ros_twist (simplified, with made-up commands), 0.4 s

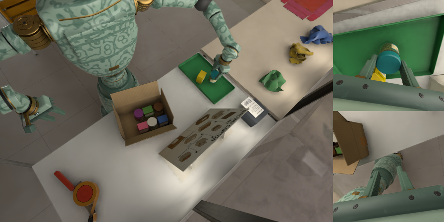R 358 -317 1042, 0 26 -97, -1 -97 -26, 40. L 422 536 834, -3 -14 -99, 97 -25 1, 53. Base. Camera 811 -87 1765, -32 23 -92, 50 86 5

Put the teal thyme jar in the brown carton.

right_twist: {linear: {x: 0.000, y: 0.000, z: 0.000}, angular: {x: 0.00, y: 0.00, z: 0.00}}
right_gripper: {position: 0.040}
left_twist: {linear: {x: 0.001, y: -0.020, z: 0.194}, angular: {x: 0.00, y: 0.00, z: 0.00}}
left_gripper: {position: 0.052}
cmd_vel: {linear: {x: 0.000, y: 0.000}, angular: {z: 0.000}}
